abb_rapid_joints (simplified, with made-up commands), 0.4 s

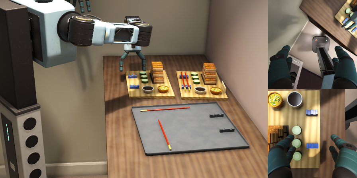R joints 78 9 -90 70 82 -104 -82, 467 -61 71, -20 -28 -94, -81 59 0, 95, tips 19 -55 131, 19 56 132, -19 56 132, -19 -56 131. L joints 149 59 -117 122 -54 97 -32, 349 220 335, 0 0 -100, 0 -100 0, 112, tips 19 66 131, 19 -66 131, -19 -66 131, -19 66 131. Torso joints 733. Base. Camera -676 -1403 789, 59 69 -43, 76 -65 2
T_ROB_R: MoveAbsJ [78.4,9.1,-90.3,69.9,82.4,-104.0,-82.5], v10, fine, tool0;
T_ROB_R: g_MoveTo 94.9;
T_ROB_R: Set_thumb [18.9,-55.0,131.4];
T_ROB_R: Set_index [18.6,56.1,131.6];
T_ROB_R: Set_middle [-18.6,56.4,131.8];
T_ROB_R: Set_ring [-18.6,-56.2,131.5];
T_ROB_L: MoveAbsJ [148.5,59.4,-117.1,121.6,-53.7,97.2,-32.4], v10, fine, tool0;
T_ROB_L: g_MoveTo 111.7;
T_ROB_L: Set_thumb [18.6,66.1,131.0];
T_ROB_L: Set_index [18.6,-66.1,131.0];
T_ROB_L: Set_middle [-18.6,-66.1,131.0];
T_ROB_L: Set_ring [-18.6,66.2,131.0];
Set_torso [732.7];
Set_base [0.0,0.0,0.0];

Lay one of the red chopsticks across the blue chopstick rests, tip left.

T_ROB_R: MoveAbsJ [83.5,18.1,-90.3,79.8,89.3,-104.3,-74.0], v100, fine, tool0;
T_ROB_R: g_MoveTo 63.9;
T_ROB_R: Set_thumb [18.8,-35.4,119.9];
T_ROB_R: Set_index [18.6,39.7,123.7];
T_ROB_R: Set_middle [-18.6,40.1,124.9];
T_ROB_R: Set_ring [-18.6,-38.9,122.6];
T_ROB_L: MoveAbsJ [148.5,59.3,-117.1,121.6,-53.7,97.1,-32.3], v10, fine, tool0;
Set_base [0.0,0.1,0.0];
